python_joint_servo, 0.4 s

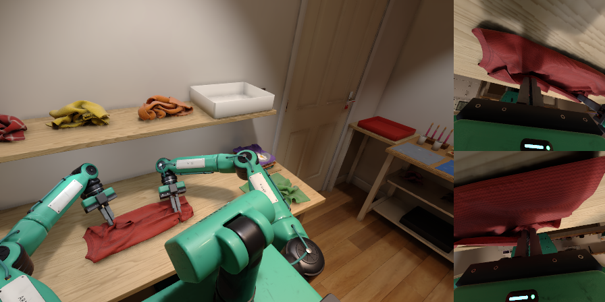R joints 102 17 -114 68 -30 108 -125, 555 -85 32, -78 9 -61, -12 -99 1, 4. L joints 93 26 -91 64 129 -114 64, 615 158 52, -64 -21 -74, 31 -95 0, 3. Torso joints 396. Base. Camera -118 170 757, 70 -51 -51, -56 -83 7
right.servo_j([1.779, 0.305, -1.988, 1.194, -0.526, 1.882, -2.181])
right.gripper.move(0.004)
left.servo_j([1.627, 0.461, -1.581, 1.113, 2.259, -1.985, 1.117])
left.gripper.move(0.003)
torso.move(0.396)
base.move(0.000, 0.000, 0.000)

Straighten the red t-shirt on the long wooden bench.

right.servo_j([1.779, 0.305, -1.988, 1.194, -0.526, 1.883, -2.181])
right.gripper.move(0.022)
left.servo_j([1.626, 0.462, -1.581, 1.113, 2.259, -1.985, 1.117])
left.gripper.move(0.022)
